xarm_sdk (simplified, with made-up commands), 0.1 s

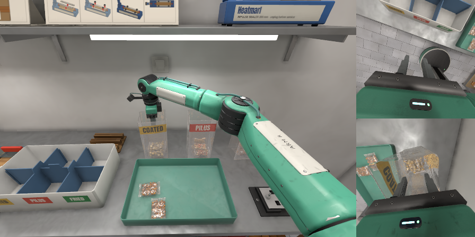R 733 22 1007, 0 -1 -100, 100 -2 0, 48. L 329 471 1125, 15 0 -99, 2 -100 0, 36. Base. Head -9 34. Camera 142 -11 1440, 81 -12 -57, -15 -99 0
right.set_servo_cartesian([733.1, 21.9, 1007.0, 179.9, 0.4, 88.9])
right.set_gripper_position(374)
left.set_servo_cartesian([329.0, 471.3, 1125.1, 179.8, -8.3, 1.0])
left.set_gripper_position(275)
base.move(0.0, 0.0, 0.0)
head.move(-8.6, 34.4)

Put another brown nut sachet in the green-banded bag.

right.set_servo_cartesian([733.5, 22.2, 1044.3, 179.8, 0.4, 88.9])
left.set_servo_cartesian([328.9, 471.4, 1125.1, 179.9, -8.4, 1.0])
base.move(0.1, 0.0, 0.0)
